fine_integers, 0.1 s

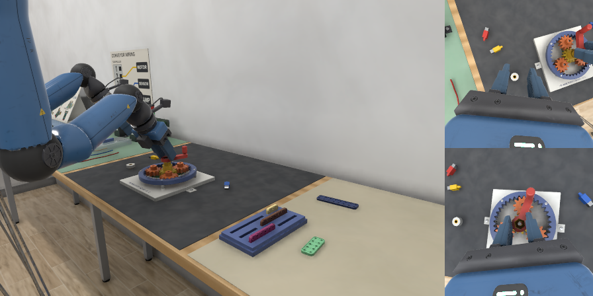R 511 -74 88, 57 7 -82, 12 -99 -1, 30. L 532 134 139, 45 -31 -84, -57 -82 0, 39. Base. Camera -119 -811 360, 75 61 -26, 63 -78 -4
51145,-7410,8824,-29514,-1731,-9332,3021,53189,13361,13933,27343,-8497,8047,3875,0,0,0

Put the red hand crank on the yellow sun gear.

51170,-7406,8321,-29511,-1731,-9343,13,53205,13366,13930,27342,-8497,8048,3875,1,15,0
